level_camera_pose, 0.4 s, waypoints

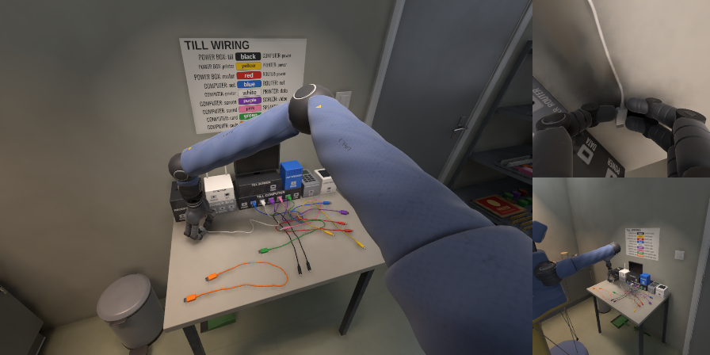R -272 687 659, -2 98 18, -44 15 -88, 13, tips 0 -18 159, 15 17 160, -15 17 160. Base. Head -17 32. Camera 1495, 0 54 84, 100 0 0
R432672415498598518456515412013t500500500i500500500m500500500 B500500500 E500500

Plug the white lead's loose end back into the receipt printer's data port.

R432672415498598518456515412008i500492500m500499501
